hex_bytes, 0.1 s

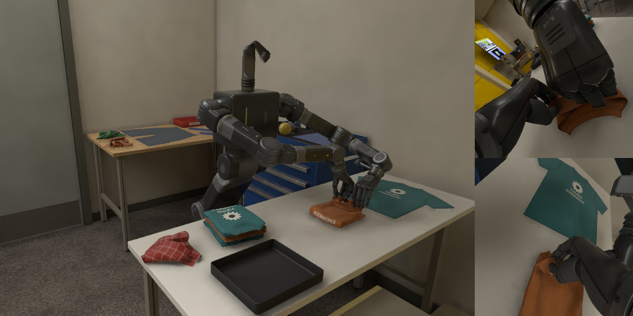R 460 622 1487, -23 97 -10, 88 25 40, 0, tips 16 47 120, 20 61 126, 5 58 125, -13 53 122, -28 55 109. L 527 623 1404, -18 97 -16, 71 24 66, 0, tips 19 -45 121, 24 -61 126, 3 -59 126, -13 -51 122, -27 -53 109. Base. Camera 1482, 0 29 96, 100 -2 0

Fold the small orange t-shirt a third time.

80681D84980E7FE802FF680080080080080080080080080080080080080080080080482084D8107FF800FFF800800800800800800800800800800800800800800800800800800
